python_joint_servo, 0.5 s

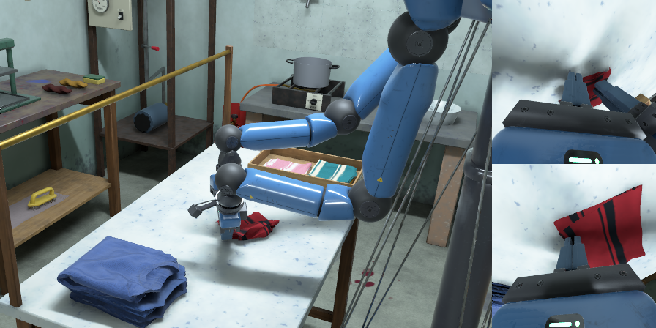R joints -38 35 53 7 -88 -93, 502 142 33, -8 9 -99, -76 -65 0, 5. L joints 12 1 97 24 -91 -156, 480 206 23, 19 -37 -91, 51 -75 42, 2. Torso joints 716. Base. Camera -33 1347 759, 35 -85 -39, -92 -40 5
right.servo_j([-0.655, 0.613, 0.917, 0.118, -1.541, -1.625])
right.gripper.move(0.005)
left.servo_j([0.202, 0.019, 1.692, 0.415, -1.582, -2.731])
left.gripper.move(0.002)
torso.move(0.716)
base.move(0.000, 0.000, 0.000)

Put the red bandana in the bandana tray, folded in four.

right.servo_j([-0.658, 0.625, 0.842, 0.119, -1.475, -1.630])
right.gripper.move(0.007)
left.servo_j([0.203, 0.019, 1.691, 0.416, -1.582, -2.732])
left.gripper.move(0.000)
base.move(0.000, 0.000, 0.001)
